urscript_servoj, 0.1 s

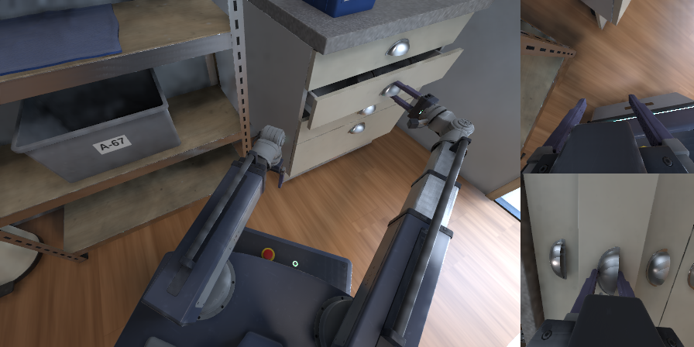R joints 22 124 122 90 -66 0, 820 -240 579, 71 70 0, 0 0 -100, 33. L joints -7 2 6 0 -90 0, 454 120 341, -1 0 -100, -12 -99 0, 80. Torso joints 90. Camera 29 21 1029, 54 17 -83, 30 -95 0
servoj([0.3756, 0.124, 0.122, 1.5697, -1.1559, -0.0006]) # right
rq_move(149) # right
servoj([-0.1234, 0.002, 0.006, -0.0020, -1.5767, -0.0003]) # left
rq_move(0) # left
set_torso([0.090])

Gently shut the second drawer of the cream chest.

servoj([0.3372, 0.130, 0.129, 1.5690, -1.1237, 0.0011]) # right
rq_move(254) # right
